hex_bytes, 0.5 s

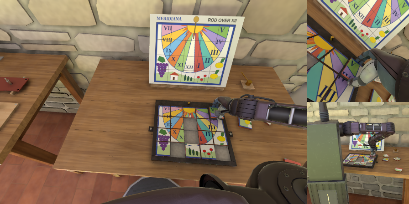R 289 544 321, 0 100 -1, 7 1 100, 52, tips 12 5 105, 20 70 106, 5 70 105, -8 35 48, -18 35 44. Base. Camera 1432, 0 83 56, 100 0 0

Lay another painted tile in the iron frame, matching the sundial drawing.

7F68208A28C59767FC8B0800800800800800800800800800800800800800800800800800800
